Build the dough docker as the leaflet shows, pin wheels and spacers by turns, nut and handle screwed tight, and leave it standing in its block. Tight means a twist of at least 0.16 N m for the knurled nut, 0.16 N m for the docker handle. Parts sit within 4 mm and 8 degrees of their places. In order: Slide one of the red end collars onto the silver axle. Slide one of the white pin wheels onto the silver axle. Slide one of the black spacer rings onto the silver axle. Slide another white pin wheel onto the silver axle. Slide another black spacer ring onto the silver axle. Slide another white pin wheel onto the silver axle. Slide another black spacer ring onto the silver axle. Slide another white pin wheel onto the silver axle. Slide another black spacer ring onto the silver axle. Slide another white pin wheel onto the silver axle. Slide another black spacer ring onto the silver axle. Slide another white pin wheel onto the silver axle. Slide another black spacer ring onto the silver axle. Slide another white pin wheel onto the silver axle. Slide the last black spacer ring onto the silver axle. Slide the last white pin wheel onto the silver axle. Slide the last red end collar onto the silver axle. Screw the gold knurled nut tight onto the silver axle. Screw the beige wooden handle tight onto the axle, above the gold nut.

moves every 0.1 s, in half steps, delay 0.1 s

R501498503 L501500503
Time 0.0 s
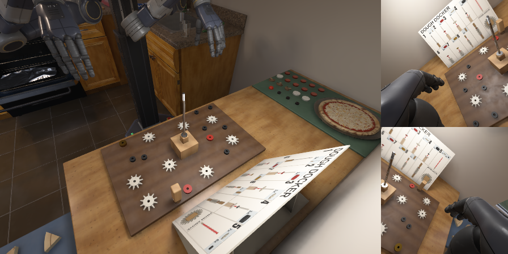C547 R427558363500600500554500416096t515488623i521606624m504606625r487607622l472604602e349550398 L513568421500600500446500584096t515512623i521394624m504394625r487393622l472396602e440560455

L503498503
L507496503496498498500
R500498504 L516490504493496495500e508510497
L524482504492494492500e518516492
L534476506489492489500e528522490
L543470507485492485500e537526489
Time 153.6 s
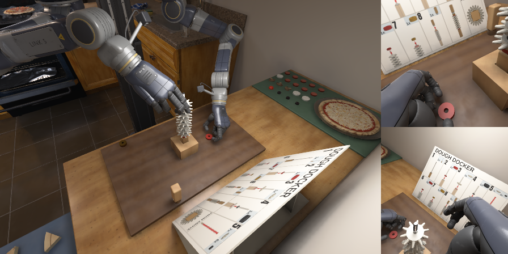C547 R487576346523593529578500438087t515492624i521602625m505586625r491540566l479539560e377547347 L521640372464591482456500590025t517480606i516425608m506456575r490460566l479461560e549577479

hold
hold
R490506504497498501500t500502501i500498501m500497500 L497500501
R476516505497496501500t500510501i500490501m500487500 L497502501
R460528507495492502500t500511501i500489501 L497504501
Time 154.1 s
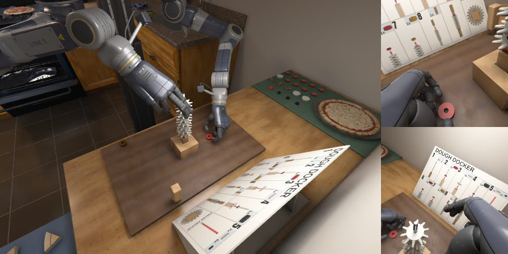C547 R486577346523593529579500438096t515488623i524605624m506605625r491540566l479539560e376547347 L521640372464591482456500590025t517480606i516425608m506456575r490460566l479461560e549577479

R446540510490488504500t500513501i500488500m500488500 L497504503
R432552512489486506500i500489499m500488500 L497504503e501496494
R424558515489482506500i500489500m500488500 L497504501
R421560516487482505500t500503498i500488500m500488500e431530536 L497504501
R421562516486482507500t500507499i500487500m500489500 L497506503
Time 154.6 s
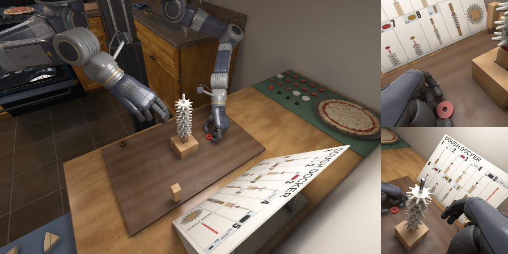C547 R470589348516596523586498448066t515504625i523586625m506584625r491540566l479539560e362555352 L521642372464591482456500590025t517480606i516425608m506456575r490460566l479461560e548577479

R419562516486482507500t500510500i500495500m500495500
R421562516486482507500t500511500i500495500m500496500 L499502502
R424562520488482508500t500501500i500499500m500499500 L499502502
R429566524488482508500t500503500i500496500m500496500r500500499l500501499e446518555 L499504502
R435570529487482505500t500502500i500499500m501500500r499500500l500501500
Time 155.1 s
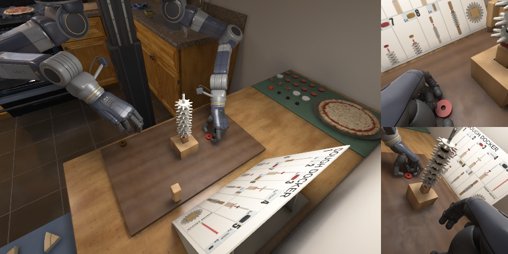C547 R448607352507599512593498464045t515515625i523575625m506574625r491540566l479539560e343564366 L520643372464591482456500590025t517480606i516425608m506456575r490460566l479461560e548578479

R443570532487484505500t500505500 L500502500
R454570532489486506500t500505500m500501500r500500501 L499502502
R464570528491488505500i500498500m500498500 L499502502
R476562520494492504500i501500500m499500500e489514526 L499502502
R486550512497496503500 L499502502
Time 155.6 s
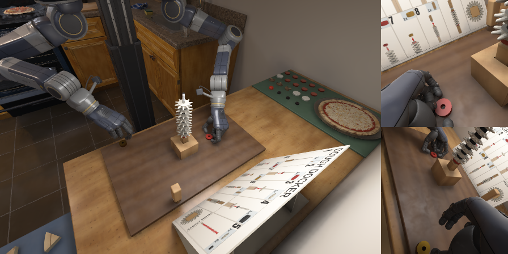C547 R434627360501600501598499478039t515519625i523573625m506573625r490540566l479540560e332570382 L520644372464591482456500590025t517480606i516425608m506456575r490460566l479461560e548578479

R493534506i500501500m500501500l500499500 L499502502
R497520503 L499502502
R499508502
hold
hold
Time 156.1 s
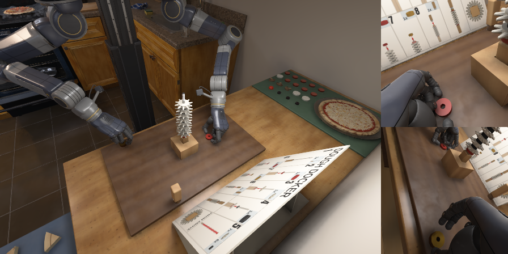C547 R432636361500600500598500480039t515520625i524573625m506573625r490540566l479539560e332572385 L520644372464591482456500590024t517480606i517426607m506456575r490460566l479461560e548579479

Lt500501501
Lt500497501i500504501
L499502502t500496500i500505500
L499504502t500496500
Li501505500
L500502500i501505500
R500500500 Lt500496500i501505500
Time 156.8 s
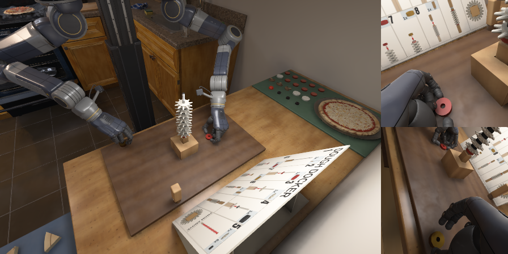C547 R432636361500600500598500480039t515520625i524573625m506573625r490540566l479539560e332572384 L520644372464591482456500590021t517479606i517430608m506456575r490460566l479461560e548578479

Lt500496500i500505500
Lt500495500i500505500
L500500500t500495500i500505500
L499496502t499499500i500501499
L499488502t500497499i501503498m500500498r500500498l500500499
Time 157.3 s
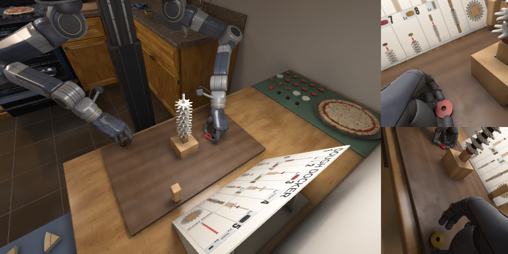C547 R432636361500600500598500480039t515520625i524573625m506573625r490540566l479539560e332572384 L520644372464591482456500590015t517476607i518436608m506456574r490460566l479461560e548578479

L497470501t500496498i501505497m500500497r500500497l501500497
L496450500t500498499i500503499m500500497
L493432497m500500497r500500497l501500497e516464494
L488418493t500500499m500500497r500500497l500500498e517456486
L481408488m500500497l500500498e517452481
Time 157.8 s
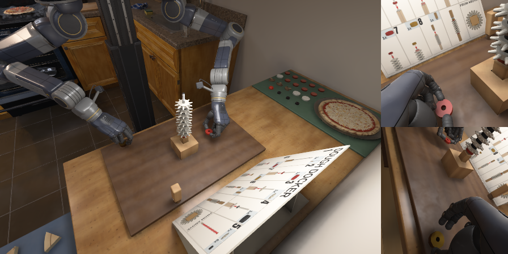C547 R432636361500600500598500480039t515520625i524573625m506573625r490540566l479539560e332573384 L520634371464591482456500590013t517474606i517435608m506456571r490460563l479461557e550574479

L479404487t500499499i501504498m500500497r500499498l500499498e514452478
L479402487t500498499m500500497r500499498e512450477
L478402486t500497499i501505498m500500497r500499498l500499498e510446472
L478402486m500500497r500499498l500499498e508444471
L478402486t500496498i501506497r499499498e505444472
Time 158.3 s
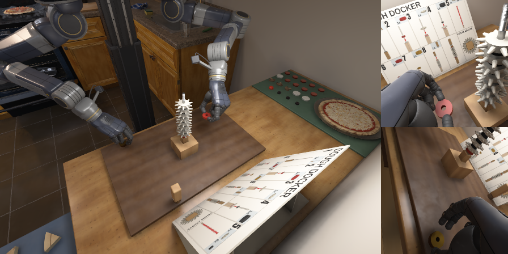C547 R432636361500600500598500480039t515520625i524573625m506573625r490540566l479539560e332573384 L514608367464592482456500590013t518474606i518436608m506456566r490459559l479460554e554560473

L478404484i501507497m500499498r499499498l500499498e502446470
L478406484e500448470
L474414485500502500500t499498498i501506497r500499498e496456468
L469428485t499500499i501504498r500499499e491460464
L468450484t499501499m500500501r500499501l500501501e491466466
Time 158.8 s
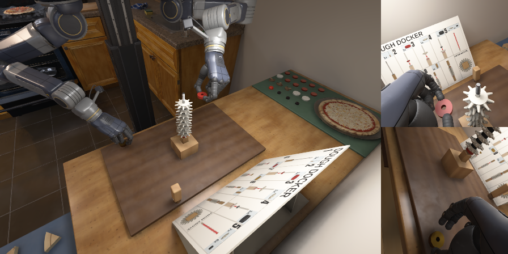C547 R432636361500600500598500480039t515520625i524573625m506573625r490540566l479539560e332572384 L509584363464592482456500590013t518474607i518435608m506455563r490458557l478458551e554545465

L469468485m500500502r500500502l501501502
L477480488m500500503
L483494495499500502500i500503499r500501502
L492498499
hold
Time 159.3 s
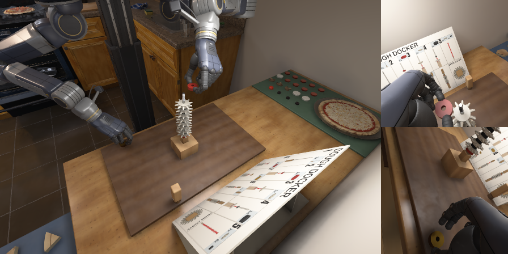C547 R432636361500600500598500480039t515520625i524573625m506573625r490540566l479539560e332573384 L501574359463591483457500590015t517475606i518436607m506455566r490458558l479459553e552539457

hold
hold
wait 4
R499502502 L494500499
R497506501 L484500496
R498508499 L475500492
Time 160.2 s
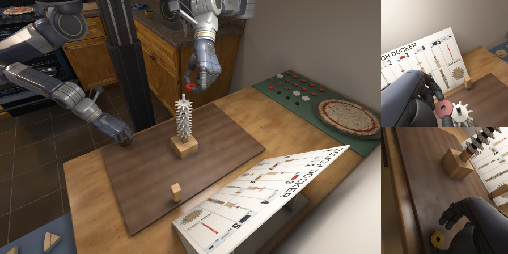C547 R432636361500600500598500480039t515520625i524573625m506573625r490540566l479539560e332573384 L499574358463591482457500590015t517475606i518436607m506455566r490459559l479459553e551540457

R498510499 L472502488
R497510501 L479504493
R499508502 L490506498
R501506503 L497508503
R501506503 L498510504e500498500
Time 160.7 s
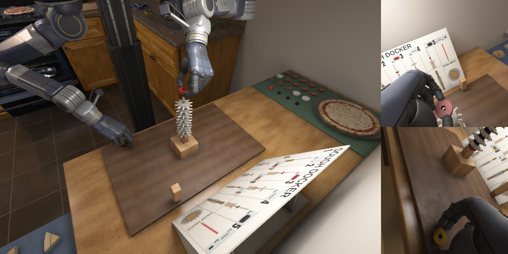C547 R431639360500600500598500480039t515520625i524573625m506573625r490540566l479539560e332574385 L494575356463591482457500590015t517475606i518436607m506455566r490459559l479459553e550540452

R499506502 L501508503
L501504503
R499502502 L499502502
Rt499500500
hold
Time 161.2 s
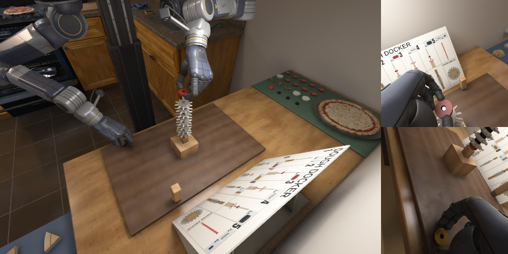C547 R431640361500600500598500480038t515520625i524573625m506573625r490540566l479539560e332574385 L494577356463591482457500590015t517475606i518436607m506455566r490459559l479459553e550540452

hold
Rt499506500i500495500m500495500 L501500503
R499504502 Lt500498499
Ri500495500m500495500 L499502502
R500502500t500507499i500495500m500495500 L499504502
Ri500495500m500495500 L499506502
Rt500507499i500495500m500495500 L501506503
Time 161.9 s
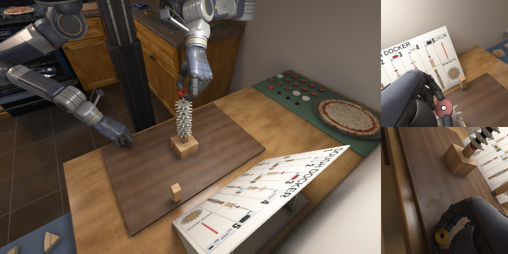C547 R431640361499600500598501480031t515521625i524568625m506568625r490540566l479539560e332574385 L494578356463591482457500590014t517475606i518436608m506455566r490459559l479459553e550540452

Ri500495500m500495500 L501504503
Rt499500500i500495500m500495500 L499506502
Ri500494500m500500499 L499510502
Rt500503499i500498499m500498499 L499510502
Rt501510498i499497498m500497498r500500499l500501499 L499510502
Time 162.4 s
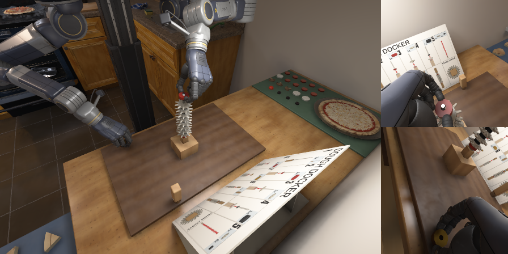C547 R432640360500600500598500480024t515524625i524563626m506563626r490540566l479539560e332574385 L494579356463591482457500590014t517475606i518436608m506455566r490459559l479459553e550541452

R497502503t502514497i499495498m500494498r500500497l501500497 L498510504
R497496503t502515497i499493498m500493498 L498508504
R498490504r500500497l501500497 L501506503
R501474503t500509498i499495498m499495498r500500497l501500497 L501504503
R501460503i499495499r500500497 L501504503
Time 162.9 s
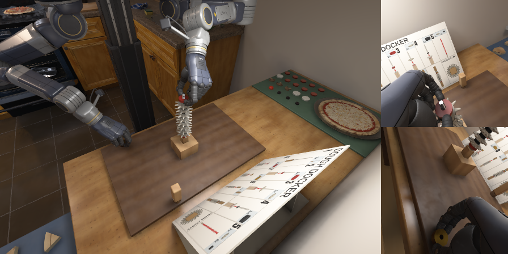C547 R431639360500600500598500480022t516526624i524562625m507563625r490540563l479539557e332574385 L494582356463591482457500590014t517475606i518436608m506455566r490459559l479459553e550543452

R501454503r500500497l500500498 L499506502r500500499
R499454502r500500497l500500498 L499506502t499498499i501504498m500500499r500499499
R499462502 L499504502t499499500i501504499m500500498r500499498l500499499
R501474503r499501498l500501498 Lm500500499r500499499
R501486503 L500500504
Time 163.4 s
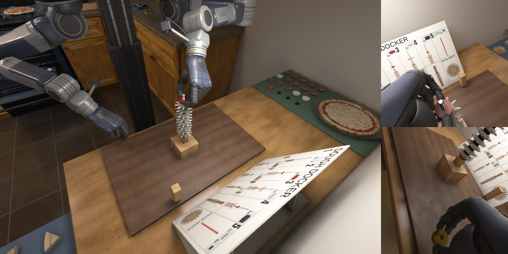C547 R431628360500600500598500480022t515526624i524562626m506563625r491540559l479539553e330569384 L494584356463591482457500590014t517475606i518436608m506455566r490458558l479459553e550544452

Lt500499499i500503499r500500501l500501501
Rr500501499l500501499
hold
hold
Rr500501499l500501499
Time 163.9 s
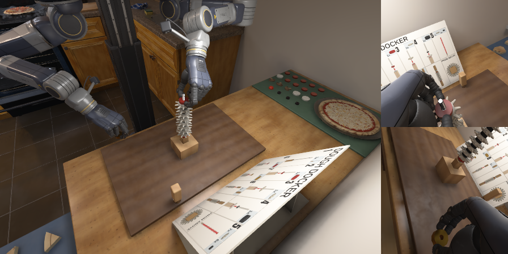C547 R431626360500600500598500480022t515526624i524562626m506563625r490542556l478541551e330568383 L494584356463591482457500590014t517475606i518436608m506455565r490458559l478460553e550544452

hold
hold
Rr500502499
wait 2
R508490497 L499500502i500502499
R517480492 Lt500499500i500501500
R526464485 Lt500502500i500499500
R535452478e528476449 L501500503t500503500i500497500
R550440475500498500500 L506498507t500505501i500496499
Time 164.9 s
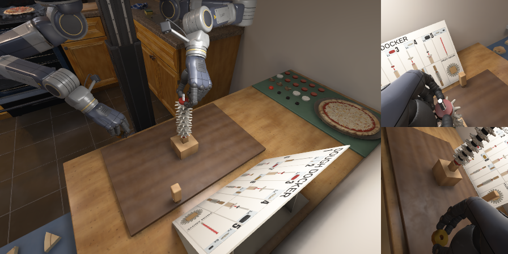C547 R435622358500600500598500480022t515525624i524562626m506563625r490543555l478542551e333567379 L494584356463591482457500590015t517475606i517435608m506455565r490458559l478460553e550544452

R558434475 L513496510t499507500i499490499m500501502r500501502l500500502
R564432477 L524494515t498507501i498489500m500501505r500502504l500500503
R567432481 L534492521t499504500i499492500m500500506r500501504l500500503
R569434486e568460442 L544498534500498500500m500500506r500501505e512498549
R571438487e572458448 L548506545m500500504r500500502l500500502e512502559
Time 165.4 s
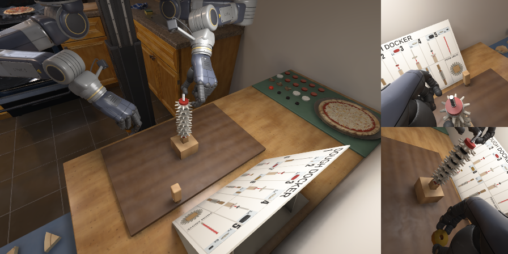C547 R451605351500600500598500481022t515526624i524562626m506563625r490543555l478542551e348559361 L500583358463591482457500590029t516484607i516423608m506456570r490459562l478460556e552545457

R573438487e572460454 L545518554500496500500r500500502e516514565
R573438487e576462460 L541530561500494500500m500500501r500500501e509522571
R573436487e576462465 L537538566500494500500m500500501l501500501e506528579
R573436487498498499500e576464474 L534542569500494500500r500500501e499528578
R573438487e578464479 L533544571500494500500e495524583
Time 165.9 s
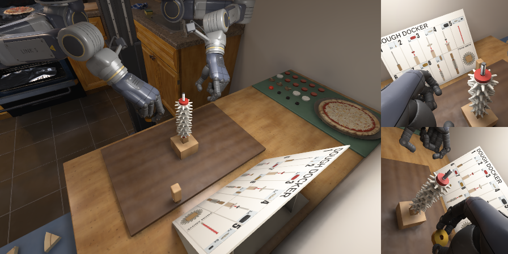C547 R471587347500600500598500481022t515526624i524562626m506563625r490543555l478542551e368547349 L512590373464591481453500588029t516484607i516422608m506456574r490460565l478460558e555549477

R570440489e575462486 L533544571500494500500l500501501
R562446498 L533544571500494500500
R551454509 L531542570500494500500
R536466517 L528538562501494498500
R523478523 L524532551501494498500
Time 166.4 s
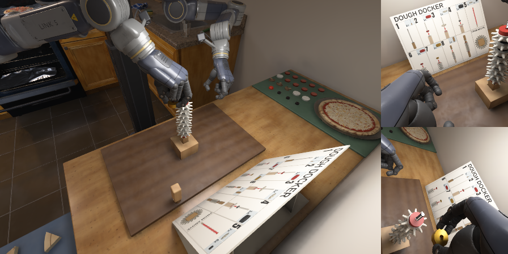C547 R489573345500600500598500482022t515526624i524562626m506563625r490543555l478542551e388537346 L521601390465591478448500585029t516484607i516422608m506456574r490460566l478461559e551556501

R510488522 L515522537
R504496517 L510514524502498501500
hold
R497500503i499495498m501496499 L499502502
L497500501
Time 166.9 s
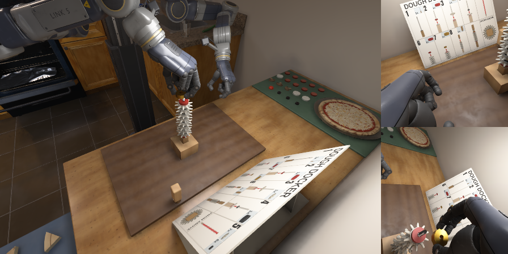C547 R494569350500600500598500482022t515525624i524562626m506563625r490543555l478542551e392535346 L526608401466591477445500583029t516484607i516422608m506456574r490460566l478461559e546559512

R497498501
hold
hold
hold
R496498500 L496498498
hold
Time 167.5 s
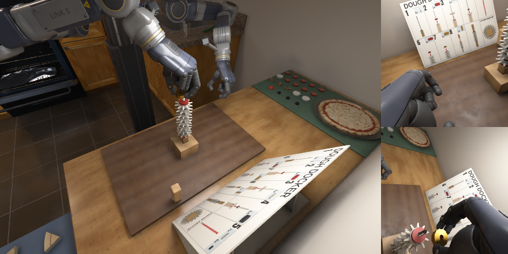C547 R494569350500600500598500482022t515526624i524562625m507563626r490543555l478542551e392535346 L526608401466591478445500583029t516484607i516422608m506456574r490460566l478461559e546559512

L497498501
hold
hold
R501498509
R503500519
R504500526
